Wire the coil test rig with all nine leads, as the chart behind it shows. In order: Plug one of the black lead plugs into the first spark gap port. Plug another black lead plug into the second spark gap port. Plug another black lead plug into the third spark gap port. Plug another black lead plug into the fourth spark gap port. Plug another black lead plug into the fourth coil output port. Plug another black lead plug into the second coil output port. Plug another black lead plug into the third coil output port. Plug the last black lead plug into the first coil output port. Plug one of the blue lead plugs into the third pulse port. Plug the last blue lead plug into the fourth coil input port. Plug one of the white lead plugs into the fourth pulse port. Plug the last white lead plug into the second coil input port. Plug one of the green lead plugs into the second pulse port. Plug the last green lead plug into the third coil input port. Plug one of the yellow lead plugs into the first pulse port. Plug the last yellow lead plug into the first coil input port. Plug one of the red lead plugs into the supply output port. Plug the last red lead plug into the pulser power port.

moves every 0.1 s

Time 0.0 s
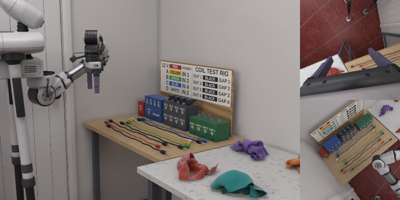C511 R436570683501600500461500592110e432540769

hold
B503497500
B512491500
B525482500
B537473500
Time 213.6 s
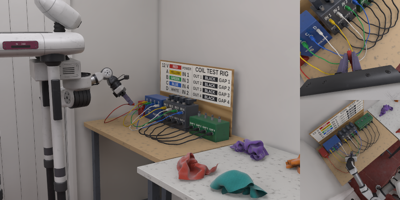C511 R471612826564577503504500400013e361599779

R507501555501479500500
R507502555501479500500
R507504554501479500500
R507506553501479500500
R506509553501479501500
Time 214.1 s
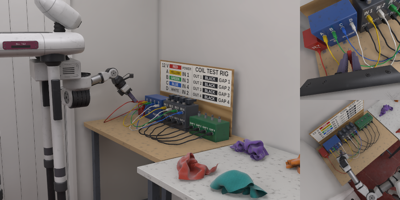C511 R475614854559576526540500408013e370593786

R505509547501482501500
R504508538501485500500
R502506524501490500500
R500504511
hold
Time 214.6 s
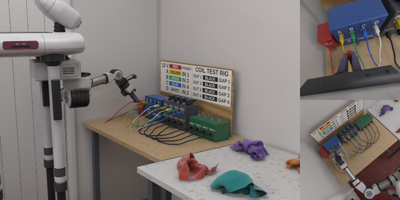C511 R476616867553576537556501417013e378591790

hold
hold
hold
R500514499
R499528499
R500537500500499500500
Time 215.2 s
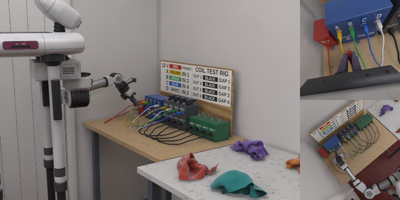C511 R476624867553576537556501417013e377594789

R502537501
R506532504
R511525507
R516516510
R517509512
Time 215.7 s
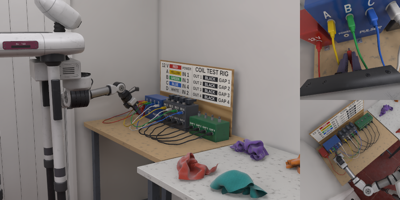C511 R481637871553576537556501417013e382601790

R518503512
R517501511
R511501507
hold
hold
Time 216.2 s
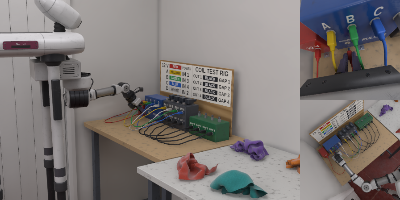C511 R487637874553576537557501418013e389600792

hold
hold
R505499504
R509499507
R511499508
R511500507
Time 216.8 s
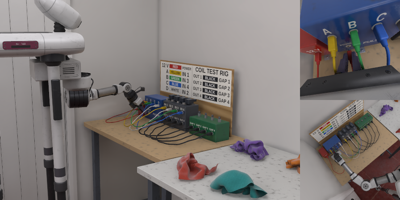C511 R489637877553576537556500417013e393599794

R509499506
R509500506
R509500506
R510500507501500499500
hold
